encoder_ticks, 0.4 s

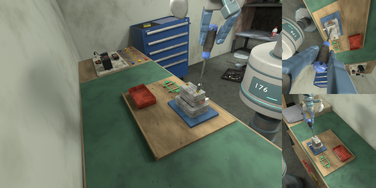R joints 0 18 101 -22 75 141, 492 -85 1170, -20 -36 -91, 75 -65 9, 31. Torso joints 243. Base. Camera 862 238 1317, -29 -77 -57, -87 46 -16
2043,2251,3197,1800,2898,3652,31,243,0,0,2048

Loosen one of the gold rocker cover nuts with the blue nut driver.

2045,2255,3203,1800,2884,3652,17,243,0,0,2048
